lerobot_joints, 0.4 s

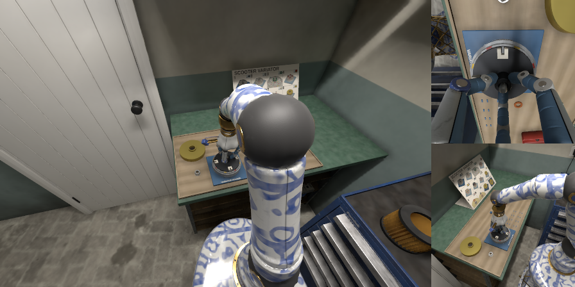R joints -30 14 -29 113 8 55 21, 451 30 89, -1 0 -100, 91 -42 0, 22, tips 0 -18 146, 16 9 146, -17 10 146. Torso joints 480. Base. Head -8 47. Camera 20 140 645, 68 -10 -73, -14 -99 0
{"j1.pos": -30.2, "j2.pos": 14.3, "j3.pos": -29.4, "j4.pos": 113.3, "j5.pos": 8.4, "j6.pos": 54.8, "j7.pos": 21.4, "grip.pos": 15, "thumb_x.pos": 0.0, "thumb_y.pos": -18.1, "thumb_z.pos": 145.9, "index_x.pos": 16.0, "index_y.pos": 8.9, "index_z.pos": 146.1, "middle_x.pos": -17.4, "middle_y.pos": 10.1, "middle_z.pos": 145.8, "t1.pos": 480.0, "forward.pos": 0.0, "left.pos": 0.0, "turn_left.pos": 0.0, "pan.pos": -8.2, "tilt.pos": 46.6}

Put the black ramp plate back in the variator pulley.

{"j1.pos": -30.0, "j2.pos": 14.8, "j3.pos": -29.3, "j4.pos": 113.7, "j5.pos": 8.8, "j6.pos": 54.0, "j7.pos": 21.2, "grip.pos": 5, "thumb_x.pos": 0.0, "thumb_y.pos": -4.9, "thumb_z.pos": 139.4, "index_x.pos": -1.4, "index_y.pos": 0.0, "index_z.pos": 136.1, "middle_x.pos": 0.0, "middle_y.pos": 0.4, "middle_z.pos": 135.8, "t1.pos": 480.1, "forward.pos": 0.0, "left.pos": -0.1, "turn_left.pos": 0.0, "pan.pos": -8.3, "tilt.pos": 46.7}
